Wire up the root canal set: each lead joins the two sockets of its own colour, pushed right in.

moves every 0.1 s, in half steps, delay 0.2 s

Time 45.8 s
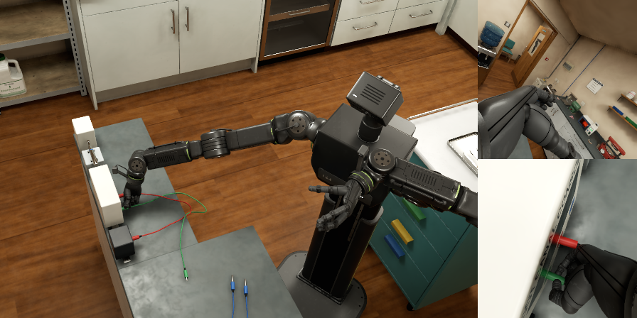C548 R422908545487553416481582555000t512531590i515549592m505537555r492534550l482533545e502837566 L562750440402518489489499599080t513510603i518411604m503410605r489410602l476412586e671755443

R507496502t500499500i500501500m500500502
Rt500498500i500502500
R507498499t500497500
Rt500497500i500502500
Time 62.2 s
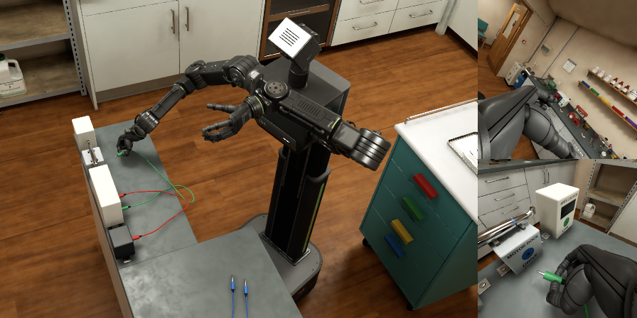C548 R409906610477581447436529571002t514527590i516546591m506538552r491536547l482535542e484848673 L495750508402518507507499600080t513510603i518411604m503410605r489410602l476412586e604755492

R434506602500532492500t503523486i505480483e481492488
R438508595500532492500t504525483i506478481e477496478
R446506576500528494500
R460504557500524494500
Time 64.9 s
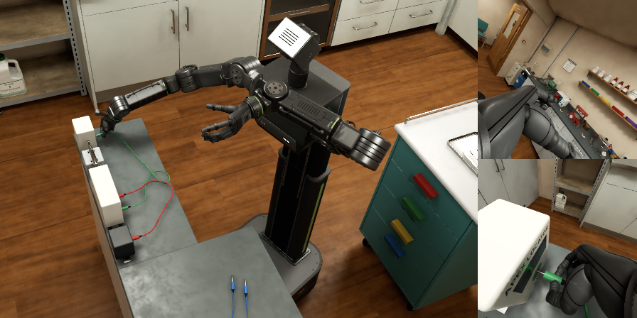C548 R384909639472585456467535588002t515527590i516545591m506538552r492537546l482535542e474846663 L495750508402518507507499600080t513510603i518411604m503410605r489410602l476412586e604755492

hold
R499498499
R494498497t501514494i503488492r500500501
R490498493t501516492i503486490
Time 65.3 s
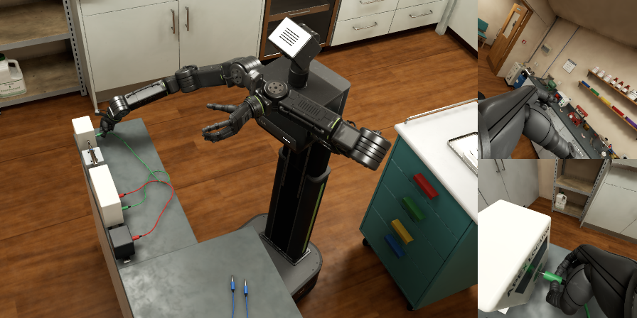C548 R384909639472585456467534588002t515527590i516545591m506538552r492537546l482535542e474846663 L495750508402518507507499600080t513510603i518411604m503410605r489410602l476412586e604755492

R488498490t503519490i504484487
R486496488t504521488i505482485
R485496487t504522486i505480483
R483496485t505524485i505478482
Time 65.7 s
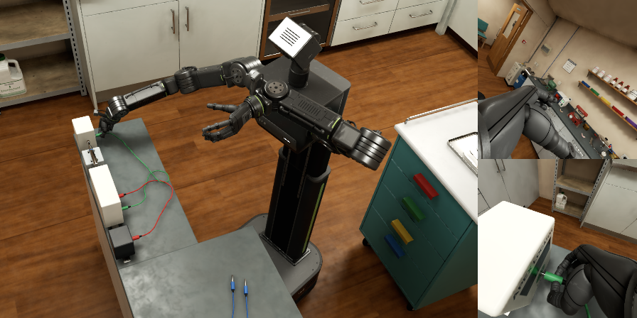C548 R383910638472585456467534588002t513528590i516545591m506538552r492537547l482535542e473847661 L496750509402518507507499600080t513510603i518411604m503410605r489410602l476412586e604755492

R481496485
hold
hold
hold
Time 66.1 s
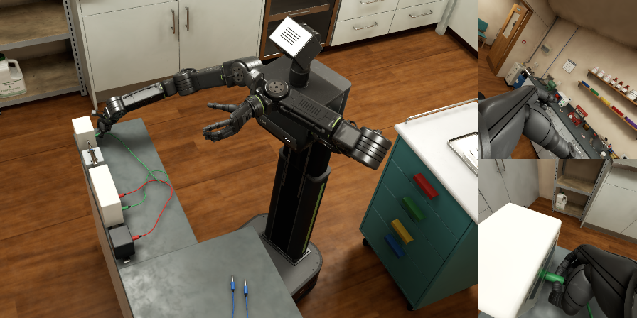C548 R381909637472585456467534588001t512529589i516546591m506538552r492537547l482535542e471847658 L496750509402518507507499600080t513510603i518411604m503410605r489410602l476412586e603755492

hold
R497498497t504513494i503487492
R503498500t501500500i500499500
R504498502t500499500i500501500
Rt500499500
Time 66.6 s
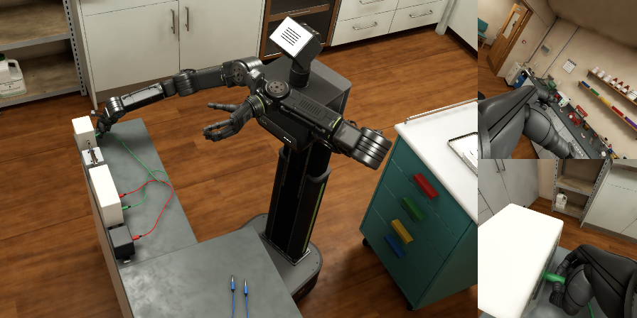C548 R381909637472585456467534588001t511529589i516546591m506538552r492537547l482535542e471847657 L496750509402518507507499600080t513510603i518411604m503410605r489410602l476412586e603755492

Rt500498499i500501499
Rt500497500i500501500
Rt501491500i499510499m500499504r500498502l500498502
Rt502488501i498514500m500499505r500499503l500498505
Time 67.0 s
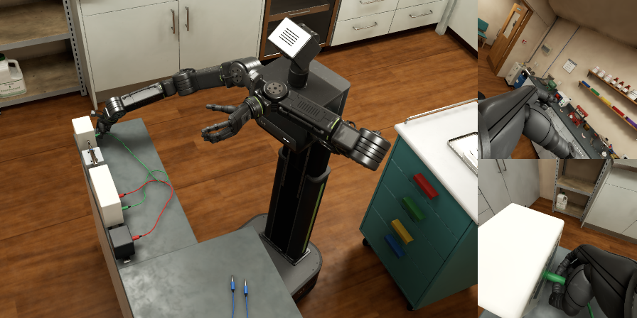C548 R381909637472585456467534588004t511527589i515548592m506538552r492537547l482535542e472847659 L495751508402518507507499600080t513510603i518411604m503410605r489410602l476412586e604755492

Rt502493501i498510500m500500505r500498505l500499503
Rt502499501i499504500m500500505r500499503l500501503
R504498502m500500504l501500503
R506498503t501502500m500499504r500500502l501499503
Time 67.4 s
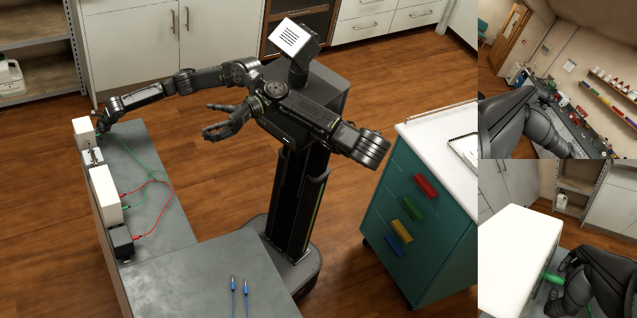C548 R381909637472585456467534588021t512516590i514561591m506538557r492535550l482533546e472847659 L495750508402518507507499600080t513510603i518411604m503410605r489410602l476412586e604755492

hold
Rl500500501
Rr500500502l500500501
hold
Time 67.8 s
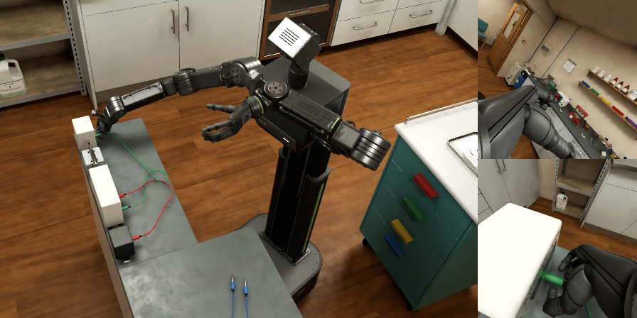C548 R381909638472585456467534588018t514518590i514561591m506537562r492534553l482533549e472847659 L495750508402518507507499600080t513510603i518411604m503410605r489410602l476412586e604755492

Lm500501500
Li498500500m500513500r500507501l500501501
Li497500500m500540488r500532497l501517506
Li496500500m501546471r501553476l505544499
Li497500500m502535461r502546460l506552476
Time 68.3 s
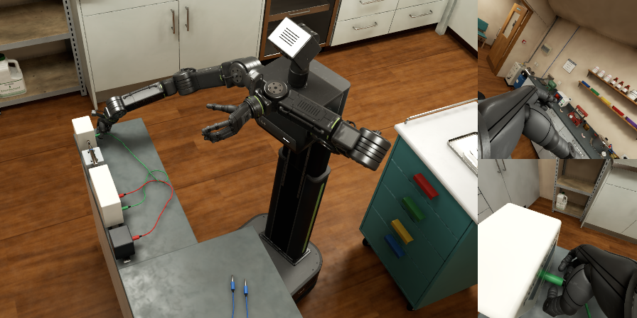C548 R381909638472585456467534588018t514518590i514561591m506537562r492534555l482533550e472847659 L495750508402518507507499600080t513510603i517411604m503414605r489412602l476412586e604755492

Lm502515470r501522459l504534460
Ll501511467
Lm500501495r500500493l500501487
Lm500500498r500500498l500500496
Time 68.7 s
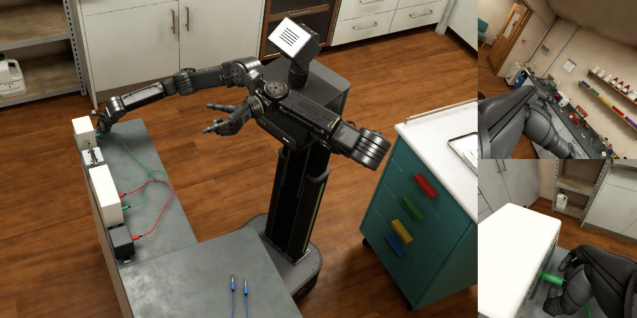C548 R381909638472585456467534588018t514518590i514561591m506537562r492534555l482533550e472847659 L495750508402518507507499600061t513510603i513411604m505463566r491467561l482468559e604755492

R503494500 L499508490499502499500t500495501i500505501r500500498l500500498
R504488502 L488524473497508494500t500491500i499510499
R507476507 L479548451495514489500t500489495i500512494
R511462514 L475570433492520486500t500487489i500513487
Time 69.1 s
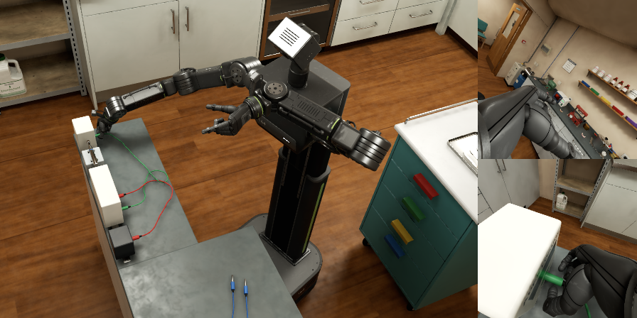C548 R381909638472585456467534588018t514518590i514561591m506537562r492534555l482533550e472847659 L495751508402519508508500600056t513508604i513415605m505463562r491466556l482468551e604755492

R521452513500494500500 L478588424489522483500t500488487i500510488
R534450504500482500500e515462560 L484600425489524483500t500488491i500510493e518560467
R546448487500470500500 L490606432491524481500t501489496i501509498
R554448476500460500500 L499610438491522481500t500494499i501506499m500500499r500500499l501500499
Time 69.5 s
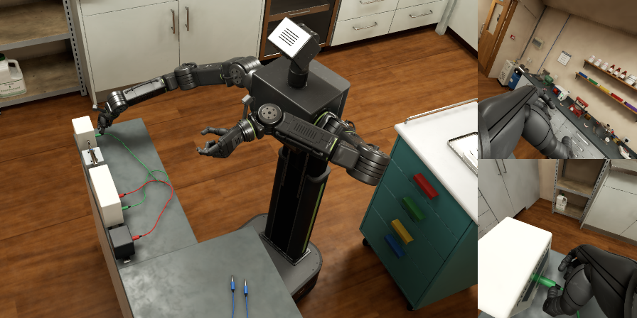C548 R382904640472585456466534588018t514518590i514561591m506537562r492534555l482533550e473844664 L490762498405527517518503598033t513493595i513430593m505463562r491467555l482468551e605763486

R560446468500456500500 L506612442491522481500t500499500i500501500m499500500r501500500
R562446461500456500500 L511616445489522483500t500499499i500501500m500500501e522548482
R561448453499456499500 L515616449489522483500t500499500m500500501e522544485
R559450449499454499500 L521616455489522483500i500502500e520536489
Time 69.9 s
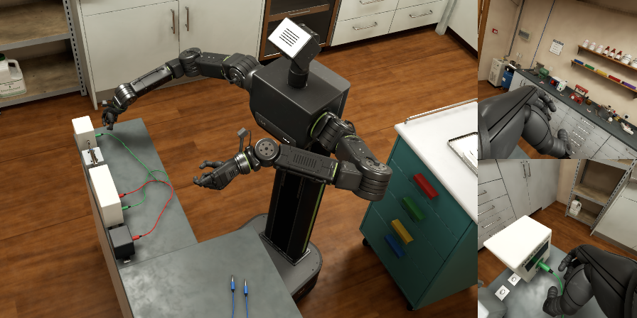C548 R392894636483585451446534577018t514518590i514561591m506537562r492534555l482533550e477835676 L489784486413540529534506594021t513484591i514438591m505463562r492467555l482468550e608774481

R558452448499454499500 L524618461492520483500t501490497i502512496m500500498r499499499l500499499e516534491
R557454446500454500500 L526620464492520483500t500499500i500500501m500500499r499500500l500500501e513530493
R555454442500456500500 L529618467492520483500t500501500i499497501l500500501e509524495
R554456441497456500500 L533618468491520484500i499494502m500500501r500500501e509524495
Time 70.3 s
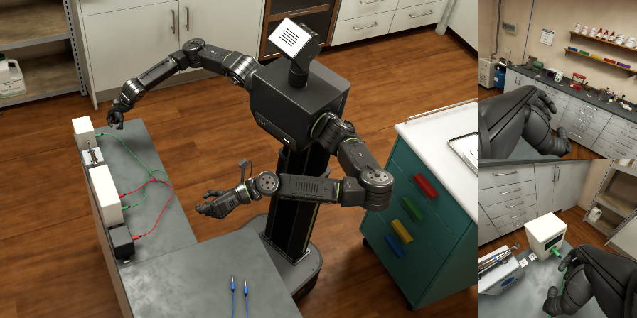C548 R403886627497585448427534560018t514518590i514561591m506537562r492534555l482533550e480829682 L492806478422551537547507588012t514479590i515445590m505463562r492466555l482467549e612781479

R553458439497456500500 L535618473491520484500e504530493
R551460441499456499500 L536620474491518484500
R548462440500456500500 L537620478492518483500
R545464443500456500500 L537618481492520483500
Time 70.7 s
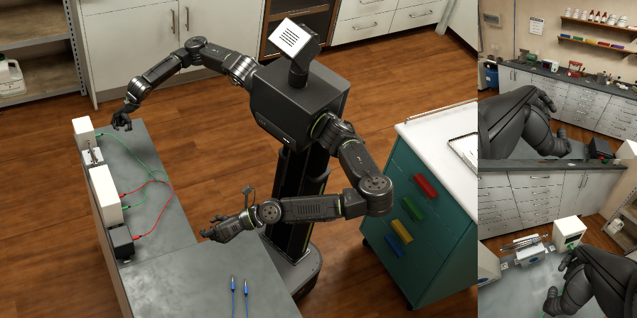C548 R413878616511585449414534538018t514518590i514561591m506537562r492534555l482533550e482827684 L498828473433560544559507581018t513482590i514439592m505463562r492466556l482467550e614786478

R544466445500456500500 L539618483491520484500
R542466449499456499500 L539616483491518484500
R538468453499456499500 L540618484491518484500
R536470457497458500500 L543620487492520483500
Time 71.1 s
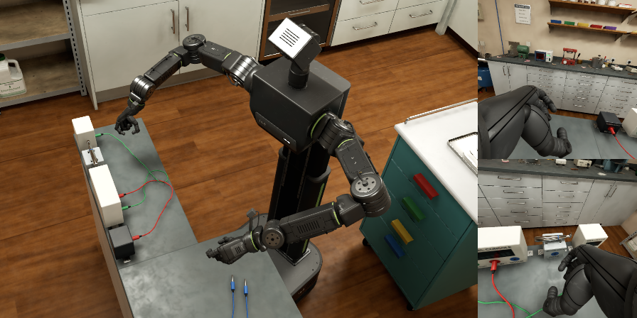C548 R421872606524586454407534514018t514518590i514561591m506537562r492534555l482533550e480825684 L505849469445568548568504573018t513482590i514439592m505463562r492466556l482467550e610785477

R531476465499464501500 L543620490492520483500
R525480474500472500500e483474491 L543620490491520481500
R516486485500480500500e487476495 L541620491489520483500
L540620493489520483500
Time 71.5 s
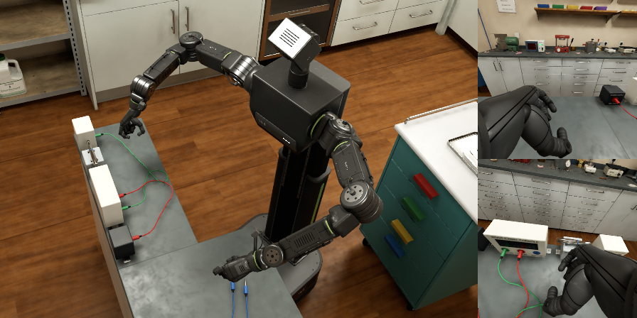C548 R427867599534585461406533491018t514518590i514561591m506537562r492534555l482533550e477821682 L512871467458576550577501564018t513482590i514439592m505463562r492466556l482467550e605791475

L538618497491520484500
L535612497491520484500
L531600498491518484500
L526580498492516486500
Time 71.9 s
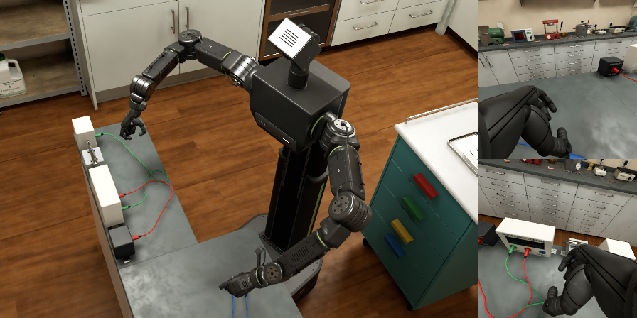C548 R428866597537585463407534485018t514518590i514561591m506537562r492534555l482533550e475818682 L519893466472582550584496554018t513482590i514439592m505463562r492466556l482467550e599801474

L517554500495510491500
L510526502
R504498502
hold
